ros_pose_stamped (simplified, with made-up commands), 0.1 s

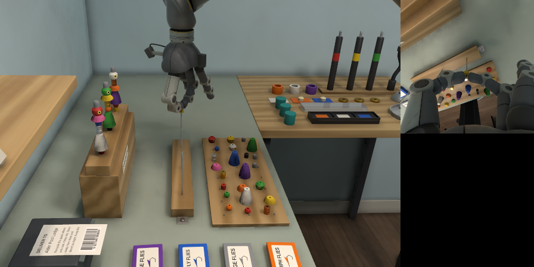R 692 -55 134, 0 0 -100, -16 -99 0, 5, tips 0 -16 158, 30 111 168, 0 12 160, -30 114 166. Camera 370 827 538, 26 -85 -45, -95 -30 2
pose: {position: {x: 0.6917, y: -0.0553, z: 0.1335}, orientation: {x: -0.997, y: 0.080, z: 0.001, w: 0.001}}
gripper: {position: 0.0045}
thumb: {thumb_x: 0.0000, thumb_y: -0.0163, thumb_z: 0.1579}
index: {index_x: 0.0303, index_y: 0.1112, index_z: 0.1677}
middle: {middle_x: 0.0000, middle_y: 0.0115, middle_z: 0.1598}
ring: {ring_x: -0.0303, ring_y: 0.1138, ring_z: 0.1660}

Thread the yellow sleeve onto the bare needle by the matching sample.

pose: {position: {x: 0.6916, y: -0.0554, z: 0.1161}, orientation: {x: -0.997, y: 0.079, z: 0.000, w: 0.001}}
gripper: {position: 0.0000}
thumb: {thumb_x: 0.0000, thumb_y: -0.0143, thumb_z: 0.1569}
index: {index_x: 0.0303, index_y: 0.1108, index_z: 0.1680}
middle: {middle_x: 0.0000, middle_y: 0.0090, middle_z: 0.1587}
ring: {ring_x: -0.0303, ring_y: 0.1142, ring_z: 0.1657}
